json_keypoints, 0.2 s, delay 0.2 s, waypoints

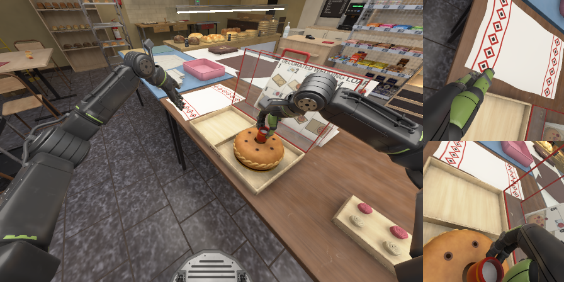R 503 -196 139, -1 0 -100, 99 17 -1, 35, tips 15 22 124, 23 72 125, 6 72 125, -10 42 56, -22 42 51. L 675 77 218, 32 -90 -28, -46 -41 79, 29, tips 55 -104 74, 27 -144 96, 4 -153 102, -18 -145 97, -40 -125 83. Base. Camera 105 -1 478, 71 0 -70, 0 -100 0
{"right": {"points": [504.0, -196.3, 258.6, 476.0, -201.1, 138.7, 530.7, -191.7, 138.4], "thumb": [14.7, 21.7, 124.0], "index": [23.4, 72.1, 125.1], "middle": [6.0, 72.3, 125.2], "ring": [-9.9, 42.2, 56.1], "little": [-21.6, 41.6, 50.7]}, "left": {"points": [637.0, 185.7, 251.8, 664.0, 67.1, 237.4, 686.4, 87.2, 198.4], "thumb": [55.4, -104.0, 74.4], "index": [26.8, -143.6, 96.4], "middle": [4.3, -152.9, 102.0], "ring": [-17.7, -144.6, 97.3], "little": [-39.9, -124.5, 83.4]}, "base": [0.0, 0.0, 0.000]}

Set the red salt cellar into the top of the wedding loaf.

{"right": {"points": [505.0, -195.4, 255.4, 484.2, -198.5, 135.5, 524.7, -191.3, 135.3], "thumb": [15.2, 31.7, 122.2], "index": [22.7, 66.1, 124.1], "middle": [6.0, 67.1, 123.9], "ring": [-10.0, 42.4, 55.8], "little": [-21.1, 41.1, 51.5]}, "left": {"points": [637.8, 185.4, 251.6, 664.4, 66.7, 236.8, 687.0, 86.7, 198.2], "thumb": [55.2, -103.7, 75.3], "index": [26.8, -143.9, 96.5], "middle": [3.9, -152.7, 102.3], "ring": [-17.4, -144.4, 97.6], "little": [-39.9, -124.8, 83.6]}, "base": [-0.2, 0.0, 0.000]}
